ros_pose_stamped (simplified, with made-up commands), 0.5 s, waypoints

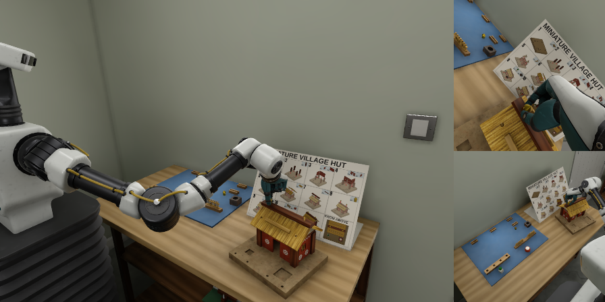R 492 -598 182, 5 1 -100, 95 29 5, 1, tips 17 35 123, 16 58 125, 7 45 63, -10 43 56, -22 42 51. Base. Camera -269 -998 665, 75 57 -33, 59 -81 -5
pose: {position: {x: 0.4922, y: -0.5983, z: 0.1818}, orientation: {x: 0.593, y: 0.804, z: 0.021, w: 0.018}}
gripper: {position: 0.0010}
thumb: {thumb_x: 0.0165, thumb_y: 0.0355, thumb_z: 0.1234}
index: {index_x: 0.0158, index_y: 0.0583, index_z: 0.1253}
middle: {middle_x: 0.0065, middle_y: 0.0446, middle_z: 0.0631}
ring: {ring_x: -0.0098, ring_y: 0.0430, ring_z: 0.0560}
little: {little_x: -0.0217, little_y: 0.0419, little_z: 0.0506}
base: {forward: 0.0000, left: 0.0000, turn_left: 0.000}

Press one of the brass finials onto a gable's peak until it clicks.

pose: {position: {x: 0.4927, y: -0.5985, z: 0.1807}, orientation: {x: 0.593, y: 0.804, z: 0.021, w: 0.016}}
gripper: {position: 0.0000}
thumb: {thumb_x: 0.0164, thumb_y: 0.0476, thumb_z: 0.1194}
index: {index_x: 0.0176, index_y: 0.0452, index_z: 0.1205}
middle: {middle_x: 0.0064, middle_y: 0.0448, middle_z: 0.0635}
ring: {ring_x: -0.0100, ring_y: 0.0432, ring_z: 0.0559}
little: {little_x: -0.0213, little_y: 0.0420, little_z: 0.0505}
